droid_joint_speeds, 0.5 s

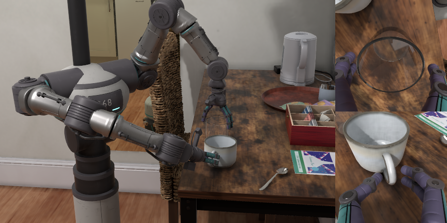R joints 94 -6 56 51 9 -42 -13, 385 158 50, -12 87 -48, 97 21 13, 21, tips 0 -16 96, 8 17 96, -8 17 96. L joints 155 1 -30 122 19 -36 -28, 260 300 80, 0 0 -100, -97 -26 0, 83, tips 0 50 95, 8 -46 96, -8 -46 97. Torso joints 177. Camera 1194 -589 600, -75 56 -35, 61 80 -2

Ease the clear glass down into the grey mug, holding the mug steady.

[0.00, 0.00, 0.00, 0.00, 0.00, 0.00, 0.00, 0.92, 0.000, 0.014, 0.000, 0.000, -0.010, 0.000, 0.000, -0.010, 0.000, 0.00, 0.00, 0.00, 0.00, 0.00, 0.00, 0.00, 0.21, 0.000, -0.012, 0.000, 0.000, 0.016, 0.000, 0.000, 0.014, 0.000, 0.000]
